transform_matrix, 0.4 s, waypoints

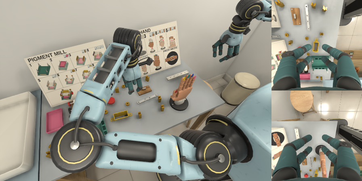R 388 -211 244, 0 -1 -100, -100 2 0, 24, tips 18 -19 131, 19 21 131, -19 21 131, -19 -21 132. L 405 277 237, 0 -1 -100, -100 4 0, 25, tips 18 21 131, 19 -21 131, -19 -21 131, -19 21 131. Base. Camera 60 401 676, 57 -23 -79, -41 -91 -3
right matrix: -0.020 -1.000 0.002 0.388 -1.000 0.020 -0.008 -0.211 0.008 -0.002 -1.000 0.244; gripper: 0.024; thumb: 0.018 -0.019 0.131; index: 0.019 0.021 0.131; middle: -0.019 0.021 0.131; ring: -0.019 -0.021 0.132
left matrix: -0.035 -0.999 -0.005 0.405 -0.999 0.035 -0.011 0.277 0.011 0.005 -1.000 0.237; gripper: 0.025; thumb: 0.018 0.021 0.131; index: 0.019 -0.021 0.131; middle: -0.019 -0.021 0.131; ring: -0.019 0.021 0.131
base: 0.000 0.000 0.000

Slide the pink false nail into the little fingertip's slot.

right matrix: -0.020 -1.000 0.000 0.362 -1.000 0.020 0.006 -0.100 -0.006 0.000 -1.000 0.254; gripper: 0.015; thumb: 0.018 -0.015 0.131; index: 0.019 0.016 0.131; middle: -0.019 0.015 0.131; ring: -0.019 -0.016 0.131
left matrix: -0.035 -0.999 0.002 0.405 -0.999 0.035 -0.013 0.278 0.013 -0.002 -1.000 0.237; thumb: 0.019 0.021 0.131; middle: -0.019 -0.021 0.132
base: 0.000 -0.001 0.000
